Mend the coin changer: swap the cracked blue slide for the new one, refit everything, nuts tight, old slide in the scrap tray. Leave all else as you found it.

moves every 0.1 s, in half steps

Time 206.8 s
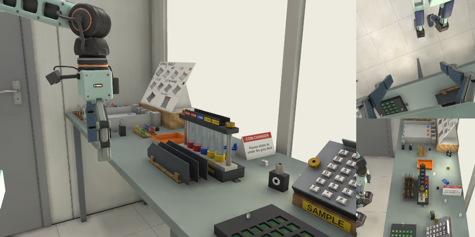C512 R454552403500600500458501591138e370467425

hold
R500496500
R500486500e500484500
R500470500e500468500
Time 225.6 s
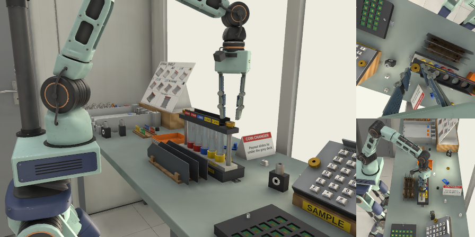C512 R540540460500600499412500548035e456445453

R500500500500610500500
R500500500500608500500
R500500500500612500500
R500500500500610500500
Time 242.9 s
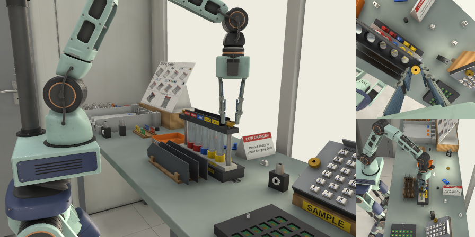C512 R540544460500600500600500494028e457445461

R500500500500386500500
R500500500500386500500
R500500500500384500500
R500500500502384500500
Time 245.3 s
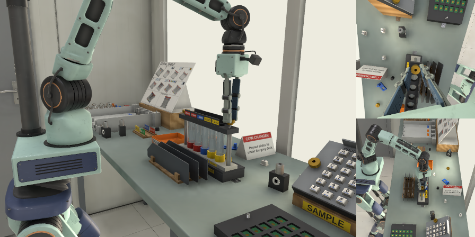C512 R540541460500600499439500421028e458446443

R494458492500504500500
R489474480500510502500
R479500459500520502500
R470520445500526500500
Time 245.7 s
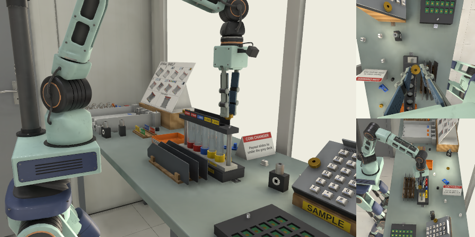C512 R537538454500600499431499428028e454444443

R467530447500524500500
R473536457500520500500
R481556467500516500500
R485578472500514500500
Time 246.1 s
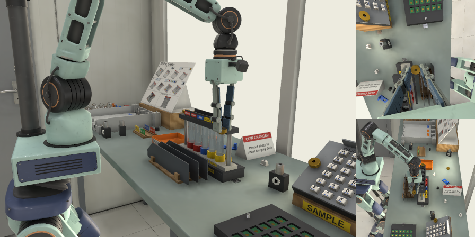C512 R531549445500600500421500439028e450443442

R485594474500512500500
R485598474498512500500
R485602476498512500500
R487600476500512500500
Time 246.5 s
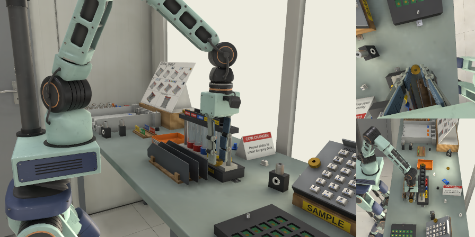C512 R528571439499600499415499447028e457447437

R487592480500510500500
R490578486500506498500
R494552494
R498530498
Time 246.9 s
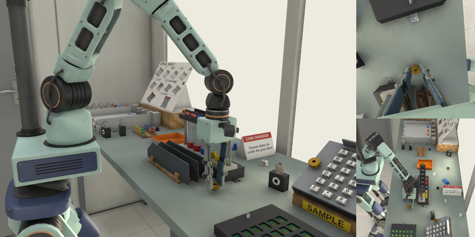C512 R526586437500600500413500450028e465453433

R500516500
R500510500
hold
hold
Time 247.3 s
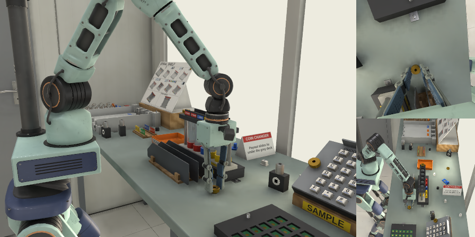C512 R526588437500600499413500450028e467454433

R500502500500500500510
R500502500500502500507
hold
hold
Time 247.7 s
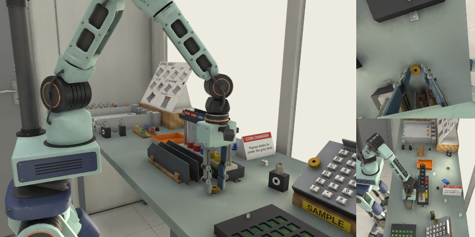C512 R526588436500600499413500451036e467454433

R500496500
R500482500
R500466502
R500446508500512500500
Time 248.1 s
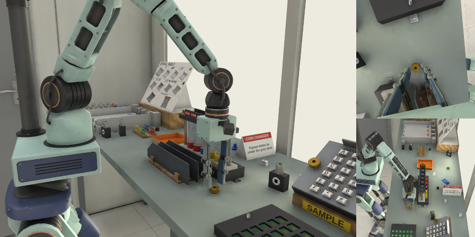C512 R526583437500600499412500452035e464452434

R497430518500528502500
R493420530500544502500
R491418538500558500500
R489420546500572500500
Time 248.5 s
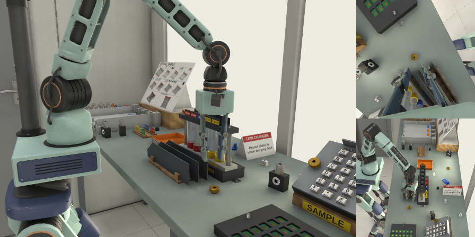C512 R525565444500600499401500488035e454445442

R489428552500580502500
R488436556500584502500
R488440560500588502500
R486440560500592500500
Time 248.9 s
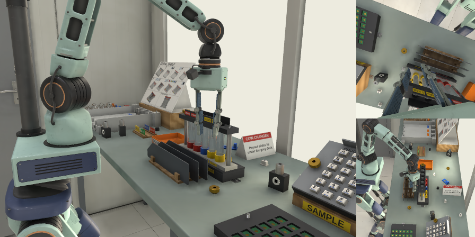C512 R522550457500600499414500551035e445440451

R486442558500590500500
R486442560500592502500
R486446560502592502500
R486462562502594500500
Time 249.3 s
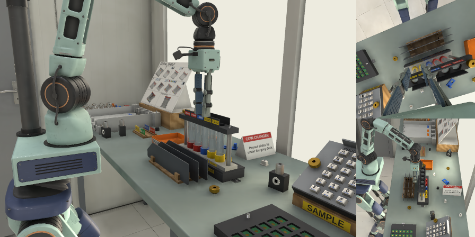C512 R519538470500600500467500594035e438438456

R486476564500598500500
R486490568500604502500
R484502570500610500500
R484506570500610500500
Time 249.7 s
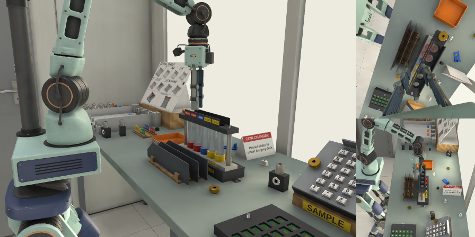C512 R515537485500600499545501589035e436438459

R484504574502612500500
R484504574502612500500
R484506570500610500500
R484506570500610500500
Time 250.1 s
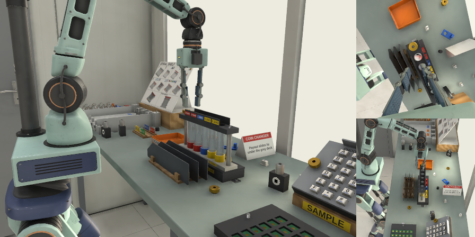C512 R512538501500600499597500526035e438438463

R484504572500610500500e516504512
R484504570502608500500
R486504564502600498500
R493502540500562498500
